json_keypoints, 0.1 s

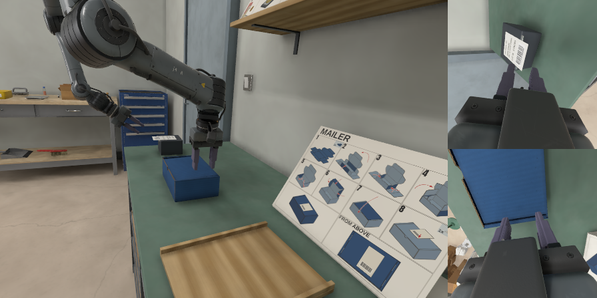R 408 -167 117, 3 14 -99, 97 -23 0, 47. L 371 374 130, 78 -21 -59, -58 13 -80, 30. Base. Camera 10 -796 395, 58 76 -29, 81 -59 6
{"right": {"points": [404.6, -183.2, 235.4, 375.5, -159.2, 116.6, 441.2, -174.6, 116.6]}, "left": {"points": [278.2, 398.9, 201.0, 356.9, 376.7, 109.8, 385.7, 370.3, 149.7]}, "base": [0.0, 0.0, 0.000]}

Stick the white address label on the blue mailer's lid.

{"right": {"points": [405.6, -183.8, 235.4, 376.7, -159.9, 116.6, 442.4, -175.3, 116.6]}, "left": {"points": [298.3, 400.7, 186.3, 379.4, 378.4, 97.2, 406.8, 370.6, 137.9]}, "base": [0.2, 0.0, 0.000]}
